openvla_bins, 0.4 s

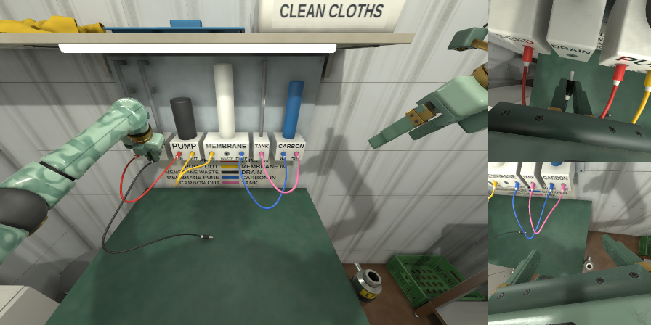R 306 -51 322, -20 42 89, 94 -18 29, 110. L -338 -16 606, -16 55 82, 98 15 9, 13. Base. Head 0 33. Camera 619, 0 -84 -55

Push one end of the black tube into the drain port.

128 128 128 128 128 128 255 126 121 131 128 128 128 0 128 128 128 128 128
